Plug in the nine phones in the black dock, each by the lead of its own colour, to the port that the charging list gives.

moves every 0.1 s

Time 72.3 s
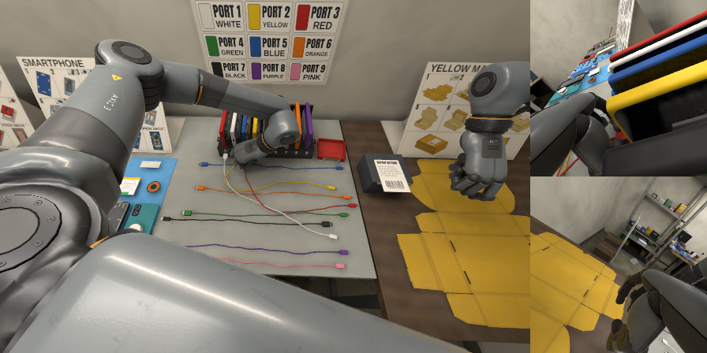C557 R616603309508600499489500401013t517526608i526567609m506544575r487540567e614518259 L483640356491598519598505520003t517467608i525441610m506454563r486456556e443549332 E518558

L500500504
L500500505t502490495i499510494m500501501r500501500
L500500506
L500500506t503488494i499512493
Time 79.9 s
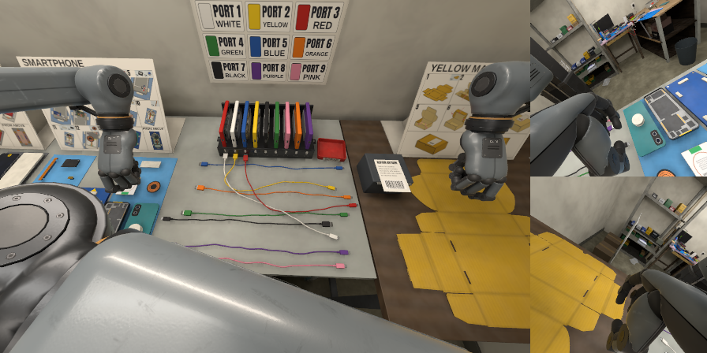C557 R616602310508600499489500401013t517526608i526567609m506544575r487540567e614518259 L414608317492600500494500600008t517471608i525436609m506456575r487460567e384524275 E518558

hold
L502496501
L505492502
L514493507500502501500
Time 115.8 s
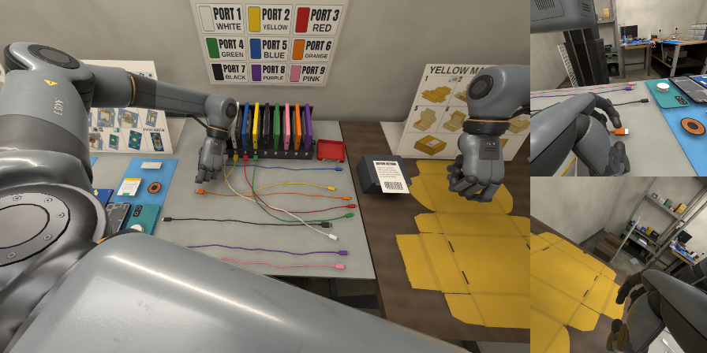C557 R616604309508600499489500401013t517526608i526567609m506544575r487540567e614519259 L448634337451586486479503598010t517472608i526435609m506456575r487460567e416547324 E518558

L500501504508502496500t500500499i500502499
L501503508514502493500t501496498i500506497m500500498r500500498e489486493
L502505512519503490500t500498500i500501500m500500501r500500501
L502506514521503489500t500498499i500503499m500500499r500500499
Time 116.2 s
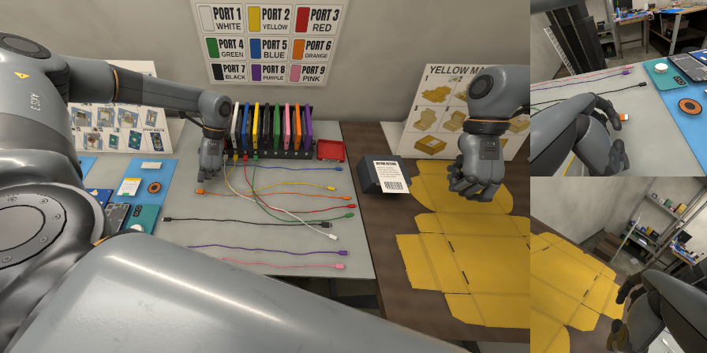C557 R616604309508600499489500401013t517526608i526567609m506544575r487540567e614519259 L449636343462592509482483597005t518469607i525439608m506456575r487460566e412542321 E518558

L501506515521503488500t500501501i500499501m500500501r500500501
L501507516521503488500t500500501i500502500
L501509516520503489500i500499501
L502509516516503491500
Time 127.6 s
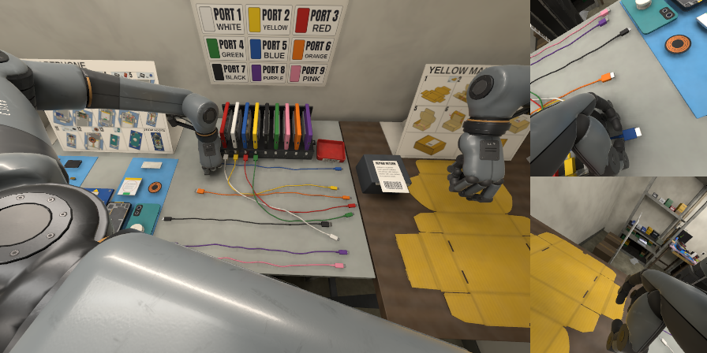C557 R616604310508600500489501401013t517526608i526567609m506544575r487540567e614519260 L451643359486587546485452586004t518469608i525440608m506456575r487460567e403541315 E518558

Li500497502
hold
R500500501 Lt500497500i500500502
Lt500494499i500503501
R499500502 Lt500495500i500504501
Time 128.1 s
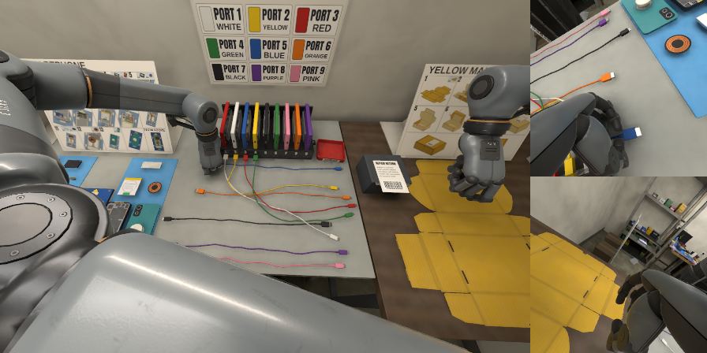C557 R616604309508600500489500401013t517526608i526567609m506544575r487540567e614519259 L451643358486588546485452586001t518467608i525442608m506456575r487460567e403541315 E518558

Lt500496500i500504501
Lt500497500i500503501
R500500501 Lt500497500i500503501
Lt500496500i500503501
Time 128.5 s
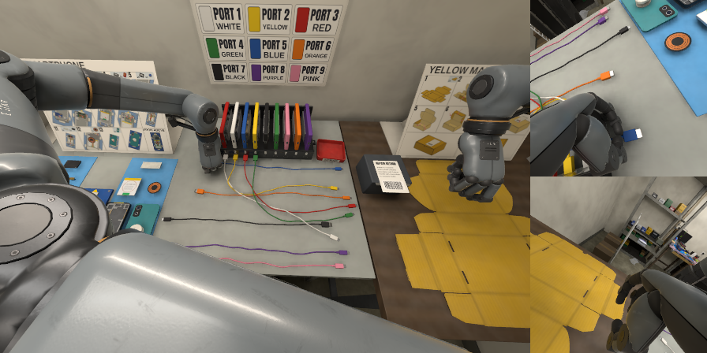C557 R616604309508600499489500401013t517526608i526567609m506544575r487540567e614519259 L451644359486587547485452586000t518462608i524448608m506456575r487460567e403541315 E518558

Lt500496500
Lt500498499i500501500
Lt500497498i500502499m500500497r500500497
hold
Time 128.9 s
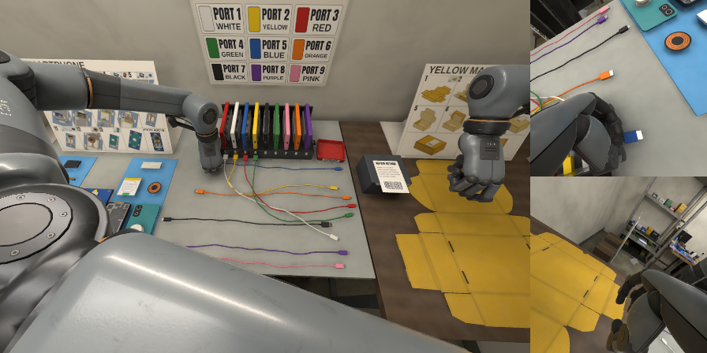C557 R616604309508600499489500401013t517526608i526567609m506544575r487540567e614519259 L451644359486587547485451586000t517461608i524450608m506456573r487460565e403541315 E518558

Lm500500497r500500497
Lm500500497r500500497
Lm500500497
Lr500499498
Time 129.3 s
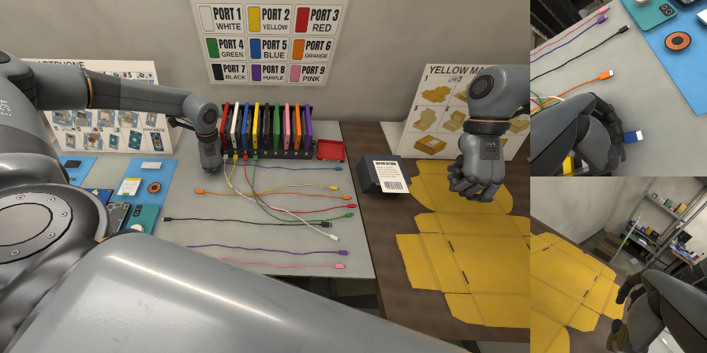C557 R616604309508600499489500401013t517526608i526567609m506544575r487540567e614519259 L451644359486587547485451586000t517461608i524450608m506456569r487459562e403541314 E518558

L499502500
L499502497499500501500
L501501494t501498499i500501500
L506499488
L512497483
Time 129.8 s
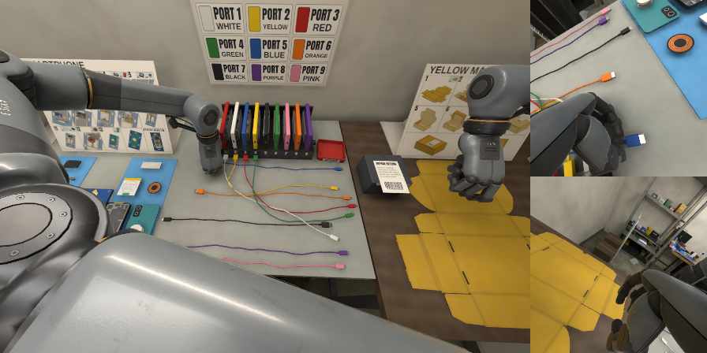C557 R616604309508600499489500401013t517526608i526567609m506544575r487540567e615519259 L452644356486587546485452586000t517461608i524450608m506456569r487459561e403540314 E518558

L517497482
L519499483i500501499
L517504487
L512507491
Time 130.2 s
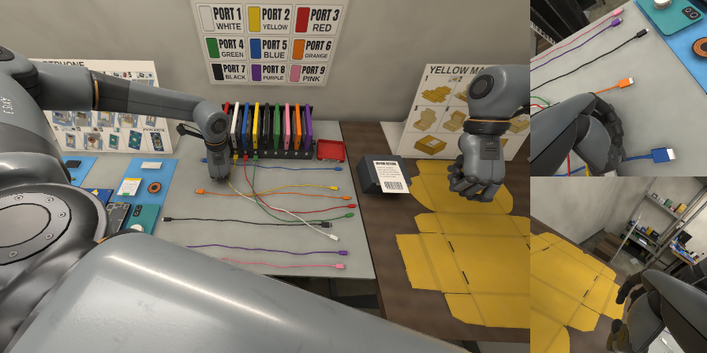C557 R616604309508600499489500401013t517526608i526567609m506544575r487540567e614519259 L459644349485587547485452586000t517461608i524450608m506456569r487459561e405541316 E518558

L507507495
L503508497t501493497i500503498
Lt502488494i499507495m500500498r500500499
Lt503486494i500507495m500500497r500499497
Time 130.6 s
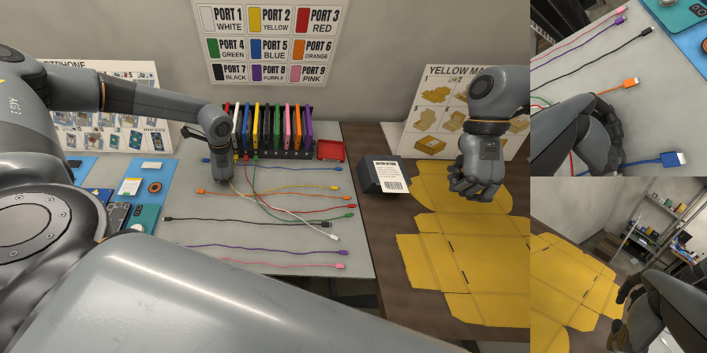C557 R616604310509600499489500401013t517526608i526567609m506544575r487540567e615519259 L461644348485587546486452586000t516462607i524453607m506456569r487459561e406542317 E518558

L501507500m500500497
Li499507495m500500497r500499497
Lt504488495
R501500501 Li499507494m500499498
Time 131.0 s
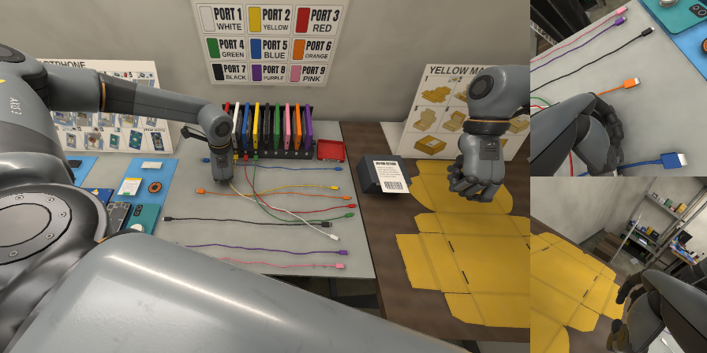C557 R616604310508600499489500401013t517526608i526567609m506544575r487540567e615519260 L461645348485588546486452587000t514460606i524454607m506456565r486457557e406542317 E518558

Lt505487495
hold
R500501501 L501506501
L500501501500500500500
Li499507495
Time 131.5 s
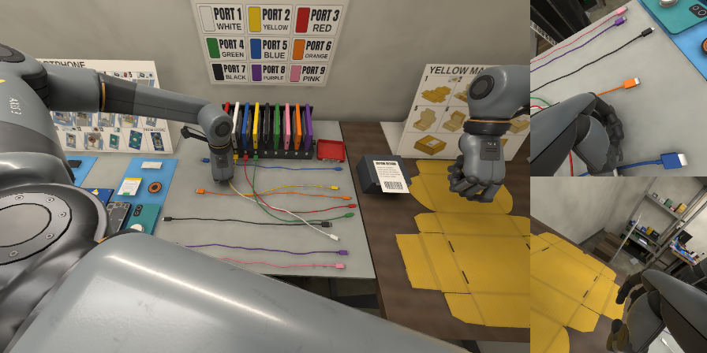C557 R616604309509600499489500401013t517526608i526567609m506544575r487540567e615519259 L461644348485588546486453587000t514458606i524453607m506455564r486457557e406542317 E518558

Li499508494
hold
L500500500500500500500
hold
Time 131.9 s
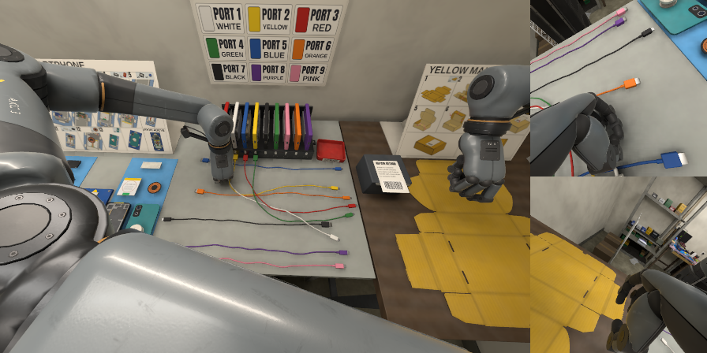C557 R616604309508600499489500401013t517526608i526567609m506544575r487540567e615519259 L461644348485588546486453587000t514458607i524453607m506455564r486457557e406542317 E518558

hold
Lt505489494
hold
L500500500
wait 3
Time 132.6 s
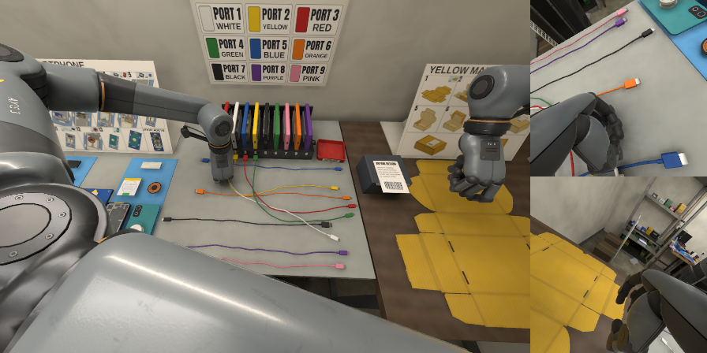C557 R616604309508600499489500401013t517526608i526567609m506544575r487540567e615519259 L461644347485588545486453587000t514457607i524453608m506455564r486457557e406541317 E518558

Lt505490495i499508494
Lt504498498i500499498m500501504r500501503
Lt502510501i501487501m500502507r500501505
Lt501515502i501484501m500500507r500502509
Lt501514502i501482502m500500506
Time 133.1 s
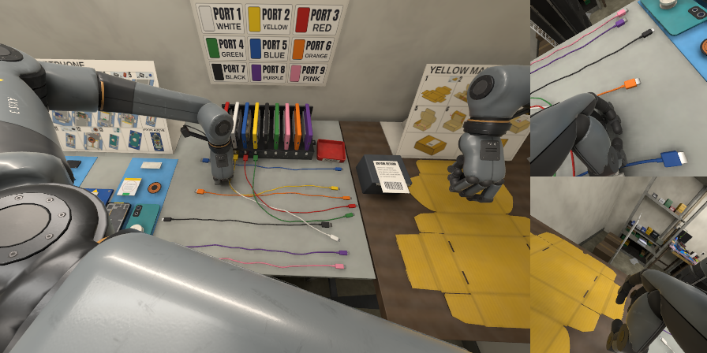C557 R616604309508600499489500401013t517526608i526567609m506544575r487540567e615519259 L461644348485588545486453587002t516468608i525444606m506456571r487460564e406541317 E518558

Lt501508501i501483503m500500505
Lt501503499i501484503
Lt501501499i501485503
L499505498t501499499i501487504
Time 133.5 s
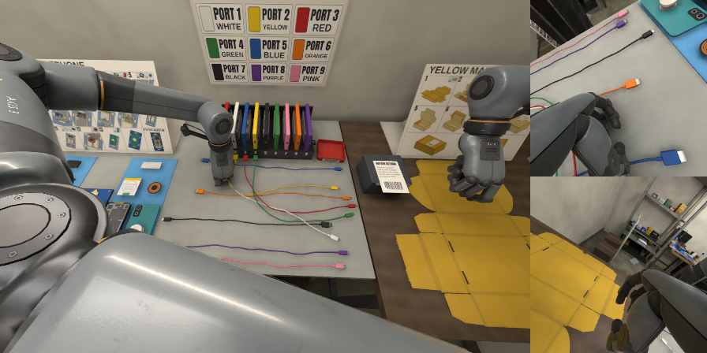C557 R616604309508600499489500401013t517526608i526567609m506544575r487540567e615519259 L461643348485588545486453587010t517473607i526436606m506457575r487460566e406541317 E518558

L499507498501500500500i501488505
L498507497502500500500
L498503494i501488506
L497498490499499502500
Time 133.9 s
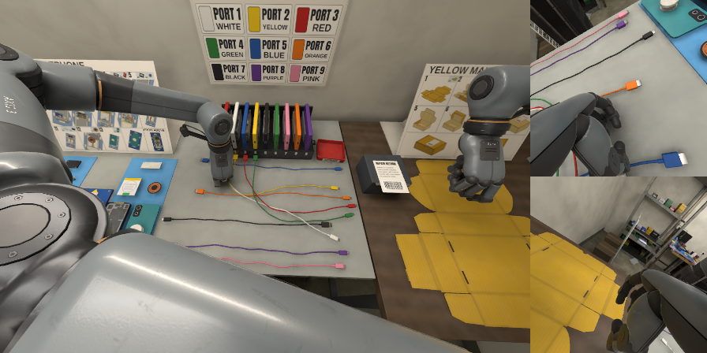C557 R616604309508600499489500401013t517526608i526567609m506544575r487540567e614519259 L461642347485588545486453587011t518472607i526433609m506457575r487460566e405541316 E518558

L497495488494499505500i501489505
L498492488489498507500i501494502
L499491489484498510500i500505499
L500492489481498512500i499509497
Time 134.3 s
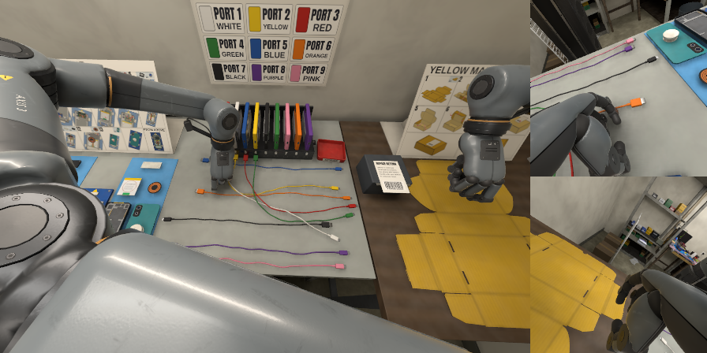C557 R616604309509600499489500401013t517526608i526567609m506544575r487540567e615519259 L460639341473592527489469594014t518472607i526428612m506457575r487460566e408541319 E518558

L500493489481497513500i499509497
L500495490481497513500
L500497491481497512500
L500500493484498511500
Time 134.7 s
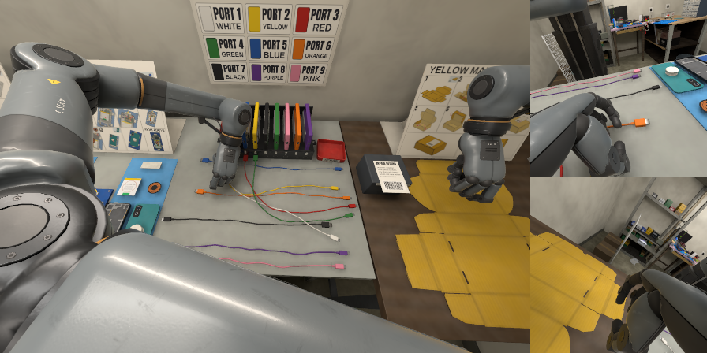C557 R616604309509600499489500401013t517526608i526567609m506544575r487540567e615519259 L459637335455590499488495599010t518472607i526435609m506457575r487460566e418547325 E518558

L500502496489499508500
L500502498493499505500
hold
hold
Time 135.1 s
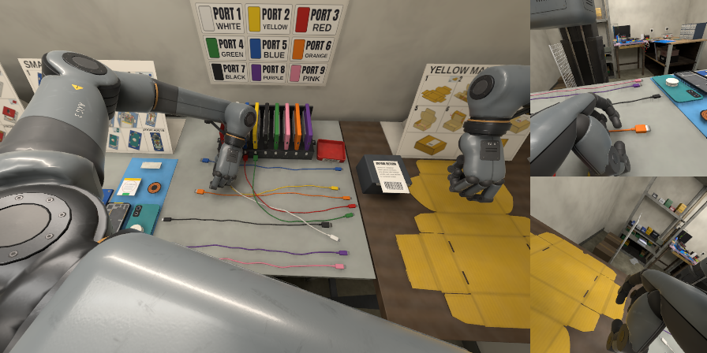C557 R616604309508600499489500401013t517526608i526567609m506544575r487540567e615519259 L459638334450586491487503599010t518472607i526435609m506457575r487460566e423551327 E518558

L494498503
L487495507500501500500
L480493511500503500500
L476492513500504500500
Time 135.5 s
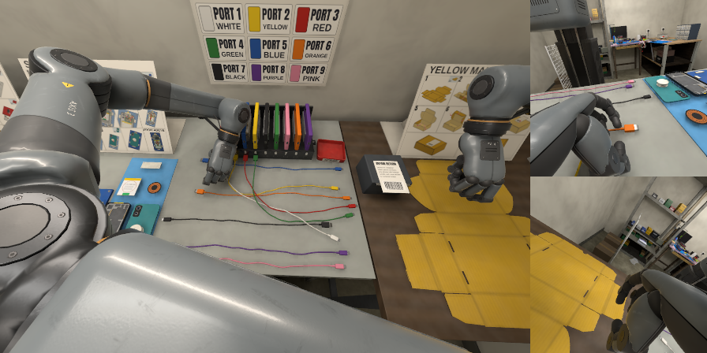C557 R616604309508600499489500401013t517526608i526567609m506544575r487540567e615519259 L453635338450586492490503599010t518472607i526435609m506457575r487460566e421549326 E518558

L479494512
L487497508500501500500
L494499503500501500500
hold
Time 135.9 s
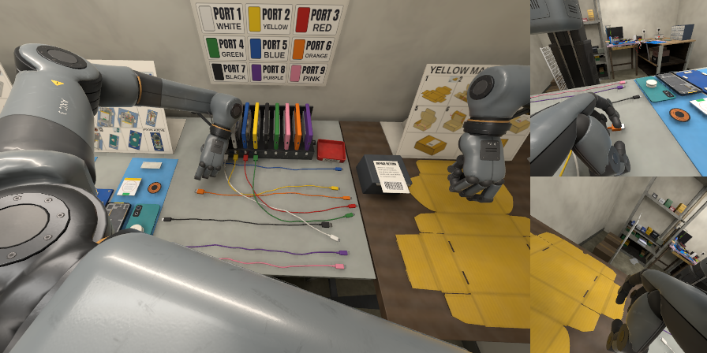C557 R616604309508600499489500401013t517526608i526567609m506544575r487540567e615519259 L448634341450586493492503600010t518472607i526435609m506457575r487460566e418547325 E518558

hold
hold
L500501502503500498500t500498501i500503500
L500502505507501495500
L501503508512502491500t500499500i500501499
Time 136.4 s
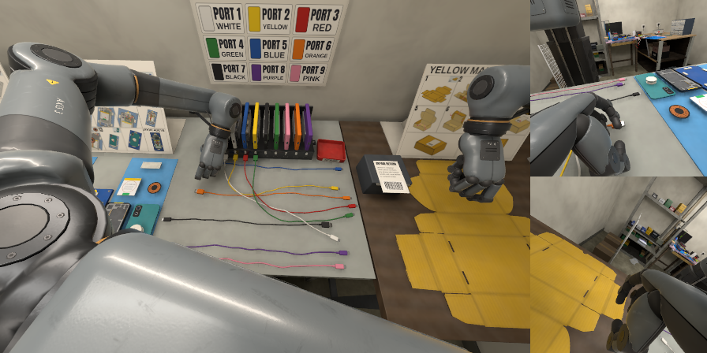C557 R616604309508600499489500401013t517526608i526567609m506544575r487540567e615519259 L448634341452587496492500600008t518471608i525436609m506457575r487460566e417546324 E518558

L501505511517503488500t500499499i500503499m500500499e482486489
L501506514519503486500t499500500i500501500m500499500e479486486
L502507516520502485500t500500499i500502499e478489484
L502508516520502486500t501495498i500505498m500500498r500500498
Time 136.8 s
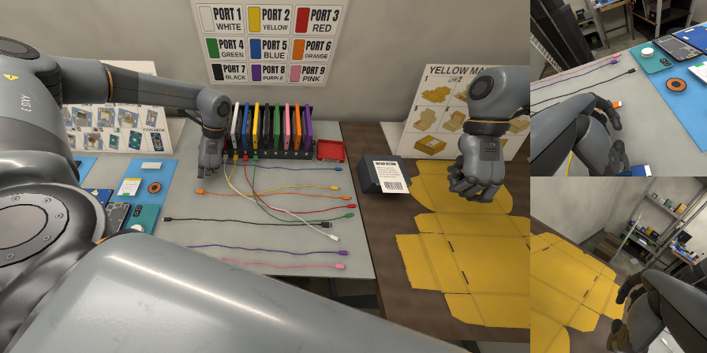C557 R616604309508600499489500401013t517526608i526567609m506544575r487540567e615519259 L449638349471593524493473596006t517470607i525439608m506456575r487460566e408541319 E518558

L501508517518503487500t500499500i500499500m500501500r500500501
L501509516515503489500i500498501m500500501r500500501
L501510515511502492500
L502509513506501495500
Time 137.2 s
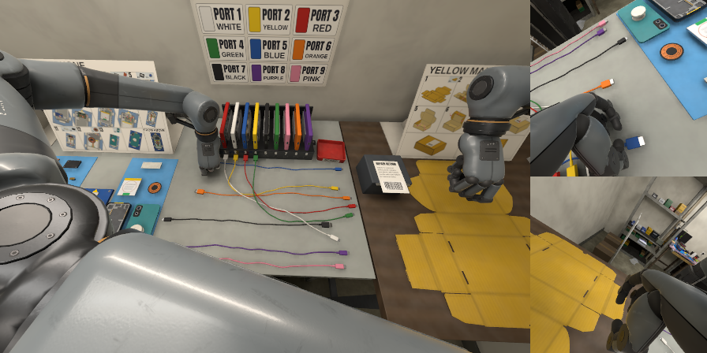C557 R616604309508600499489500401013t517526608i526567609m506544575r487540567e615519259 L451642357487588546491453588005t517469607i525438608m506456575r487460567e403540314 E518558

L501508510
L501507506
L500507504i500499501
R500500501
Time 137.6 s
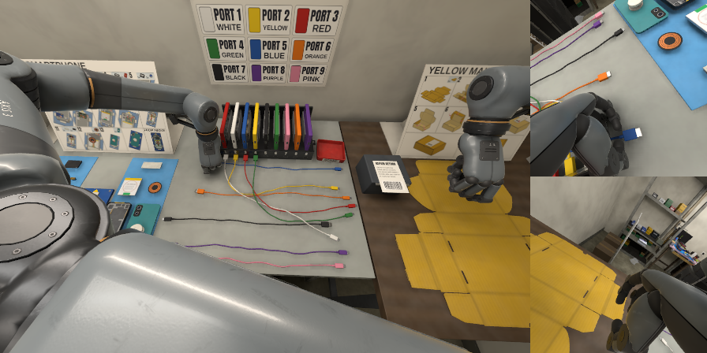C557 R616604309508600500489501401013t517526608i526567609m506544575r487540567e614519260 L451643360489588546490452587005t517469607i525440607m506456575r487460567e403542315 E518558

L500506504i500498502
Li500497503
hold
Lt500497500i500500502
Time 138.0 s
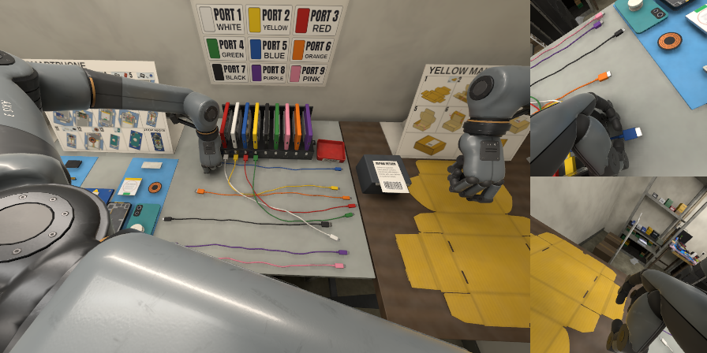C557 R616604309508600500489500401013t517526608i526567609m506544575r487540567e615519259 L451643360489588546490453588005t517469607i525440608m506456575r487460567e403542316 E518558

Lt500495500i500503501
Li500504501
Lt500496500i500503501
Lt500497500i500503501
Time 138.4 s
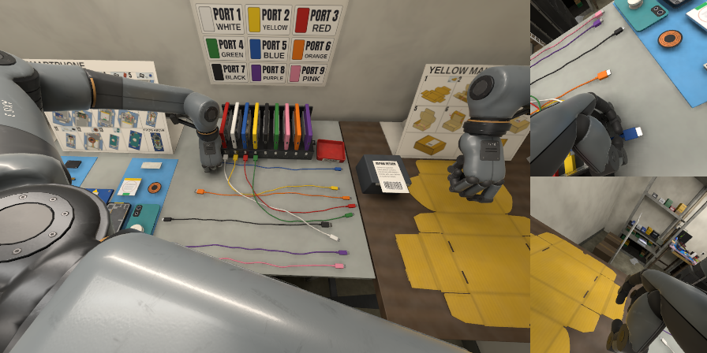C557 R616604309508600499489500401013t517526608i526567609m506544575r487540567e614519259 L451644360489588546490453587000t517464607i525446608m506456575r487460567e403542315 E518558

R499500501 L498504501t500497500i500503501
Lt500497500i500503501
Lt500496500
Lt500498500i500499501
Lt501498499i500501500m500500498r500500499
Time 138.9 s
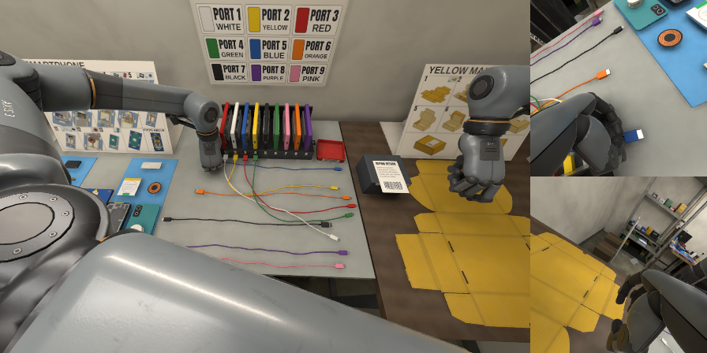C557 R616604309508600499489500401013t517526608i526567609m506544575r487540567e614519259 L451644360489588547490452587000t517461608i524449608m506456575r487460567e403542315 E518558

Lt501498498m500500497r500500497
Lm500500497
Li500501500m500500497r500500497
Lm500500497r500500497
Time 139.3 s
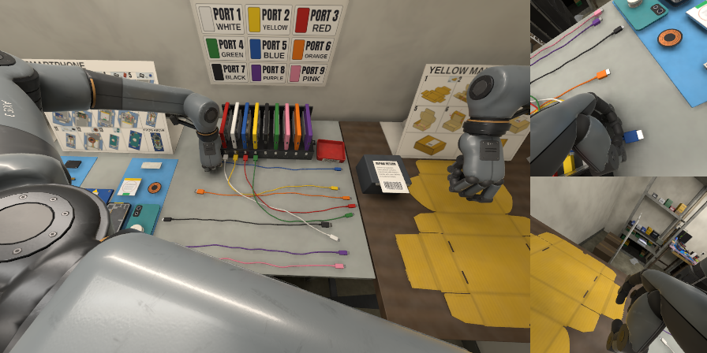C557 R616604309508600499489500401013t517526608i526567609m506544575r487540567e615519259 L451644360489588547490452587000t517461607i524450608m506456572r487460564e403542315 E518558

Li500501500r500499498
hold
L498502498m500500499
L498502495500499501500r500500499
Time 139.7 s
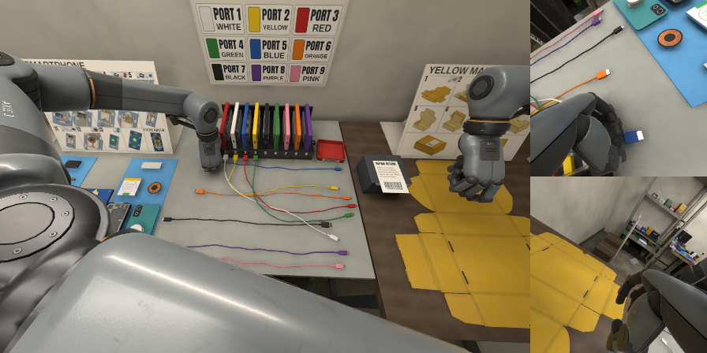C557 R616604309508600499489500401013t517526608i526567609m506544575r487540567e615519259 L451644360489587547490452587000t517461607i524451608m506456569r487459562e403542315 E518558

L501500489
L506498483
L510497481t500498499
L512497480t500498499
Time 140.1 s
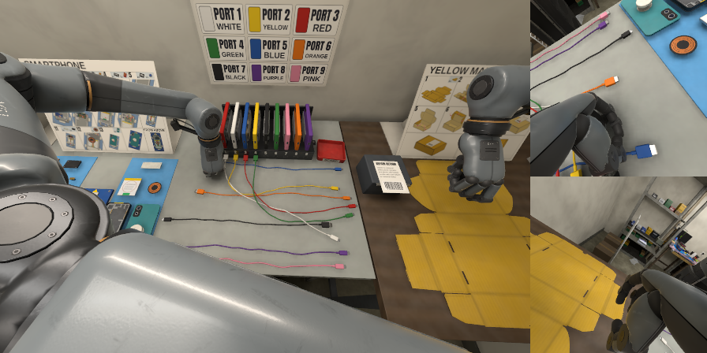C557 R616604309508600499489500401013t517526608i526567609m506544575r487540567e615519259 L454643354488587547490452587000t517461607i524450608m506456569r487459561e403541314 E518558

L512500480
L512502481
L510505485
L507507490
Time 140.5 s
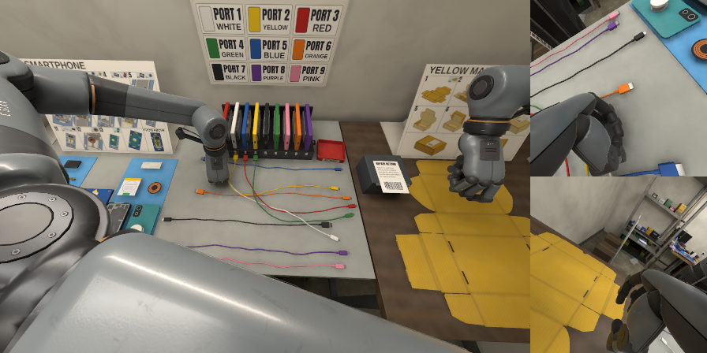C557 R616604309508600499489500401013t517526608i526567609m506544575r487540567e615519259 L459644346488587547490451587000t517462607i524451608m506456569r487459561e403541314 E518558

L504507494t501495499i500502499r500500501
L502508496t502490496i500505497r500499500
L501508498t503486494i500507495m500500498r500499498
Li499507494m500500497
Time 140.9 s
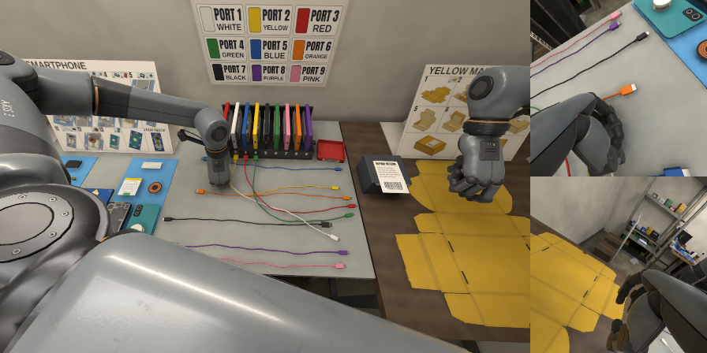C557 R616604309508600499489500401013t517526608i526567609m506544575r487540567e615519259 L460645345488588547490452587000t515462607i524454607m506456568r487458560e404542315 E518558

Lt504486494m500500497r500499497
R501500501 Lm500500497
Lr500499498
L501506500m500499498
Lt505488495r500500499
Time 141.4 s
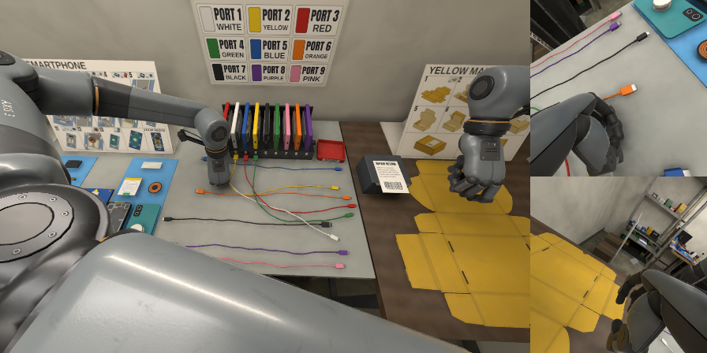C557 R617604309508600499489500401013t517526608i526567609m506544575r487540567e615519259 L460645345488588546490452587000t514460606i524455607m506455564r486457557e404542315 E518558

hold
L500501501500500500500
hold
Li499507495
Lt505489495
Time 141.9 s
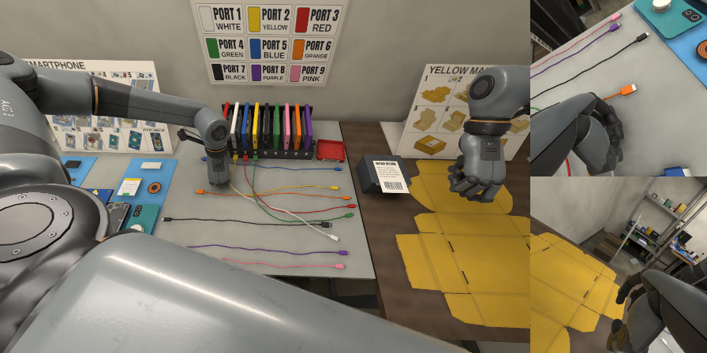C557 R616604309508600499489500401013t517526608i526567609m506544575r487540567e615519259 L459645345487588546490453588000t514458606i524454607m506455564r486457557e403542315 E518558

L500500500500500500500
hold
R500501500 Lt505489495i499508494
hold
